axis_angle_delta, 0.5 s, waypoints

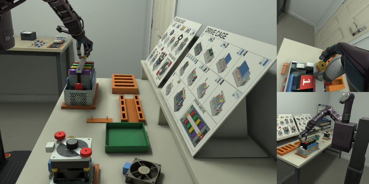R 453 20 176, 0 -1 -100, 50 87 -1, 34, tips 13 16 104, 20 62 106, 5 63 105, -9 34 55, -18 33 49. Base. Camera 585 -1165 458, 12 92 -37, 99 -11 6

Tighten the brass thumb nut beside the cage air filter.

position: 0.1 0.0 0.0; rotation: 0.01 0.00 1.00 43.1; gripper: 2.1; thumb: 0.0 0.5 0.0; index: 0.0 -1.0 0.0; middle: 0.0 -0.8 0.0; ring: 0.0 0.0 0.0; little: 0.0 0.0 0.2
base: 0.0 0.1 0.0
